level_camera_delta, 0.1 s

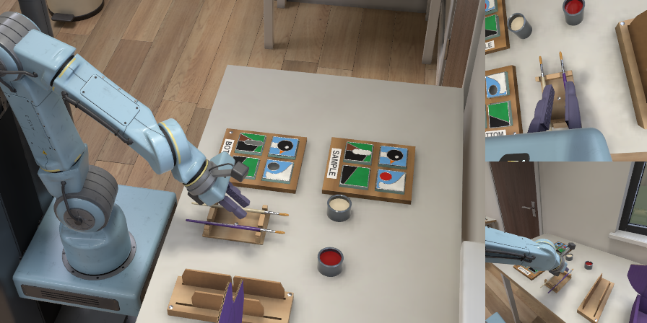R -41 1112 1016, 66 74 -14, -20 0 -98, 19. Camera 1193, -2 70 72, 100 3 0

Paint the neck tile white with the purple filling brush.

R500519500
